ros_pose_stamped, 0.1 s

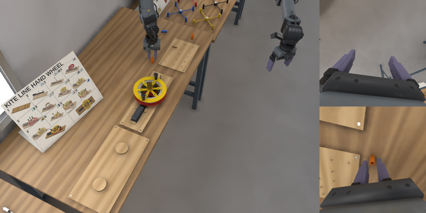R 43 -551 841, 1 0 -100, -38 -93 -1, 26. L 462 -18 987, 0 0 -100, 0 100 0, 94. Base. Camera 1260 -938 2097, -55 20 -81, 34 94 0
right_pose: {position: {x: 0.0434, y: -0.5505, z: 0.8412}, orientation: {x: -0.981, y: 0.194, z: -0.005, w: 0.002}}
right_gripper: {position: 0.0260}
left_pose: {position: {x: 0.4624, y: -0.0183, z: 0.9871}, orientation: {x: 0.000, y: 1.000, z: 0.000, w: 0.000}}
left_gripper: {position: 0.0940}
base: {forward: 0.0000, left: 0.0000, turn_left: 0.000}

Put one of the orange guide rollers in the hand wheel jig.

right_pose: {position: {x: 0.0435, y: -0.5504, z: 0.8413}, orientation: {x: -0.981, y: 0.194, z: -0.005, w: 0.002}}
right_gripper: {position: 0.0000}
left_pose: {position: {x: 0.4623, y: -0.0184, z: 0.9870}, orientation: {x: 0.000, y: 1.000, z: 0.000, w: 0.000}}
base: {forward: 0.0001, left: 0.0001, turn_left: 0.000}
